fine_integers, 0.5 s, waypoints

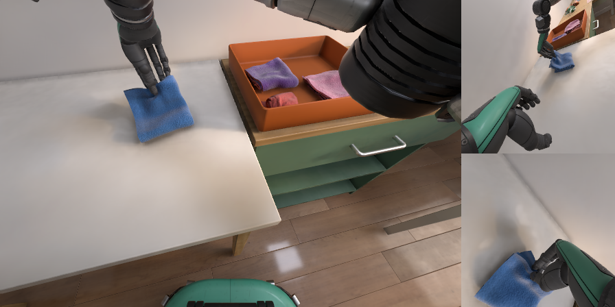R 593 180 874, -15 -10 -98, 84 52 -18, 0, tips 16 36 125, 21 50 126, 6 48 126, -13 47 121, -28 49 110. L 415 470 931, 12 -9 -99, -82 55 -15, 66, tips 15 -6 124, 21 -88 125, 4 -88 125, -12 -88 121, -27 -88 110. Base. Head 0 32. Camera 245 0 1087, 59 0 -80, 0 -100 0
59321,17997,87413,-14795,-26611,2467,0,1580,3565,12456,2073,5042,12563,562,4844,12620,-1285,4722,12132,-2763,4946,10955,41472,47038,93115,-14410,27093,-2086,6607,1527,-644,12397,2073,-8750,12550,397,-8752,12544,-1229,-8807,12114,-2686,-8755,10967,0,0,0,-14,5589

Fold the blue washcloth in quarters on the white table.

58822,17755,87879,-14918,-26848,2022,0,1931,7161,10712,1890,2989,11563,493,3734,12014,-1282,4704,12123,-2763,5024,10954,41525,47003,93183,-14408,27091,-2083,6581,1525,-675,12398,2062,-8761,12506,362,-8745,12521,-1224,-8811,12110,-2778,-8893,10992,-9,4,1,-7,5588
